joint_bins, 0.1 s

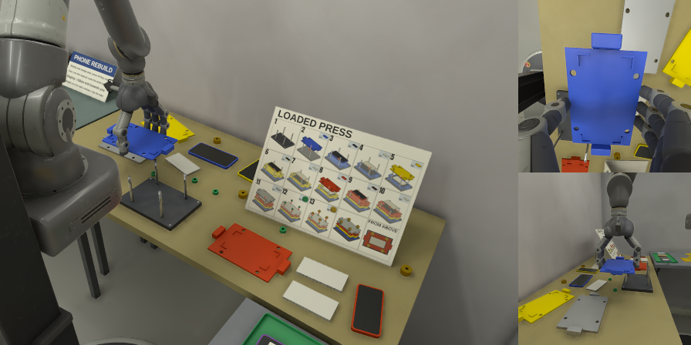R joints -24 32 -5 121 -1 30 8, 490 153 138, 1 0 -100, 100 -3 1, 113, tips 0 -71 176, 30 65 178, 0 65 178, -30 65 178. Torso joints 856. Base. Camera -333 -577 794, 75 31 -58, 43 -90 7

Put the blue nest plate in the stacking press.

134 122 127 137 129 125 124 164 128 128 128 128 128 128 128 128 128 128 128 128 128 128 128 128
